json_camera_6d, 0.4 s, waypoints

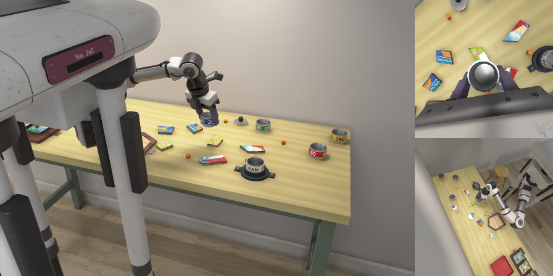R 5 -68 1214, 24 70 67, 74 31 -60, 58. Base. Camera 663, -1 -87 -49
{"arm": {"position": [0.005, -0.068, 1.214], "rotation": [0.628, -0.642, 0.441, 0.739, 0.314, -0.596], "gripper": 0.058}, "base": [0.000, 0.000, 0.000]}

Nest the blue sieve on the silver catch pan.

{"arm": {"position": [0.055, -0.022, 1.139], "rotation": [0.711, -0.617, 0.336, 0.634, 0.357, -0.686], "gripper": 0.048}, "base": [0.000, 0.000, 0.000]}
